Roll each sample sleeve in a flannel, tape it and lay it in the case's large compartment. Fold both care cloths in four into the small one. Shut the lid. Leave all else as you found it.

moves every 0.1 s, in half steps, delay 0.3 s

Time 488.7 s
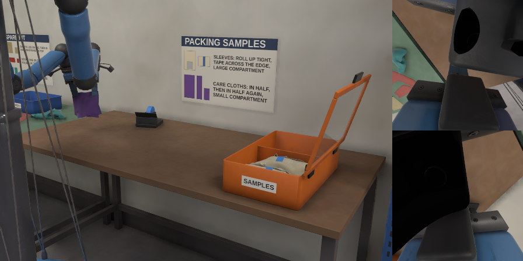C515 R375592753495598521481478596004e387559665 L351591748511596526520523405003e306565670

R540476529512522501500 L539476549512522501500
R540476531510522499500 L539476549512524501500
R540478531510524501500 L541476551512524501500
R538476532512524501500 L541476553510522501500
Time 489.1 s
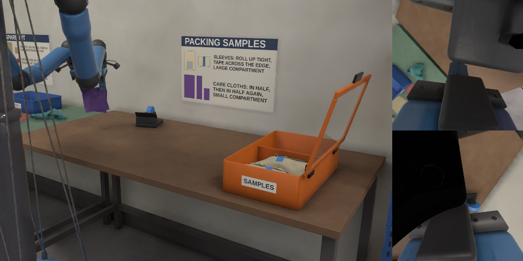C515 R384587759499596529499471596004e390557667 L360586759517594531504531405003e311561678

R534478530510520499500 L539478547510520501500
R521486519506512500500 L522486529508512501500
hold
hold
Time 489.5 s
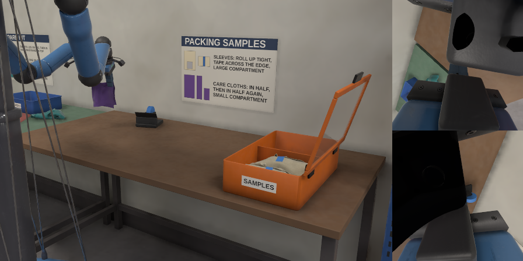C515 R393581766505593537516463592004e392555670 L369581770522591535486538409003e316554686

R498498496
hold
hold
hold
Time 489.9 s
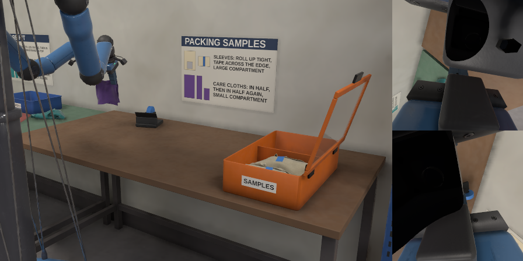C515 R396580769507592539520460590004e392554672 L372580774524590537482541411003e318552689

hold
L498500500
hold
hold
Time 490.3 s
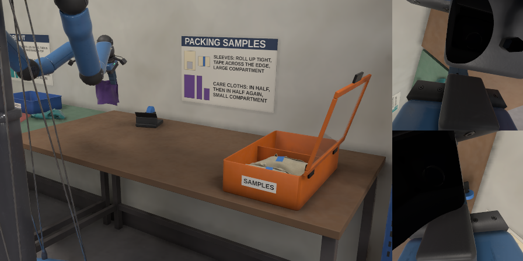C515 R396580769507592539520460590004e392555671 L372580774524590537482541411003e318552689

hold
hold
L500500500
hold
